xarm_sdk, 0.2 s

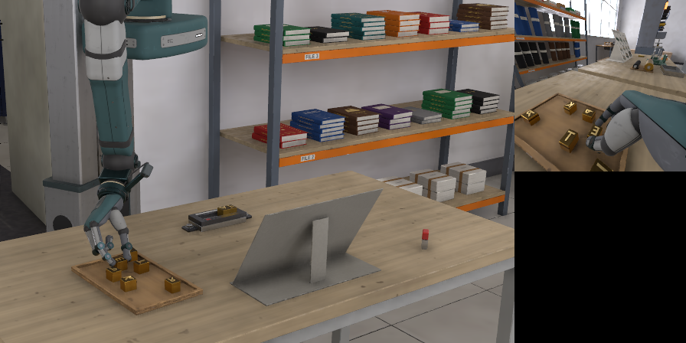R 248 -388 31, 59 -20 -79, -31 -95 0, 12, tips 15 27 125, 15 65 126, 6 43 74. Base. Camera 1154 -1647 676, -41 87 -29, 90 43 2
arm.set_servo_cartesian([248.0, -387.8, 30.8, 179.6, -38.3, -18.0])
arm.set_gripper_position(104)
arm.move_thumb(14.9, 27.3, 124.6)
arm.move_index(15.1, 64.8, 125.7)
arm.move_middle(6.1, 43.4, 73.9)
base.move(0.0, 0.0, 0.0)

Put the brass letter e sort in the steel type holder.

arm.set_servo_cartesian([248.0, -387.7, 30.9, 179.7, -37.8, -17.5])
arm.set_gripper_position(0)
arm.move_thumb(14.9, 31.3, 123.5)
arm.move_index(15.3, 59.2, 124.5)
arm.move_middle(6.1, 43.4, 70.9)
